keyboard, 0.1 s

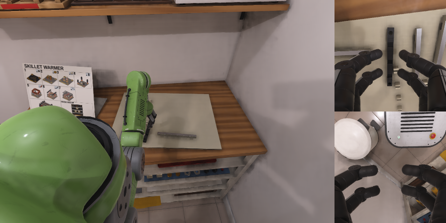R 238 833 -90, 1 100 0, -78 0 63, 34, tips 19 -25 130, 18 25 131, -18 25 131, -18 -25 130. L -111 612 514, 0 100 0, -99 0 17, 26, tips 18 21 147, 18 -21 147, -18 -21 146, -18 21 147. Base. Head 39 46. Camera 1600, 0 72 70, 100 0 0

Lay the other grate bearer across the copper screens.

R> w1 L> f8 w1 x1
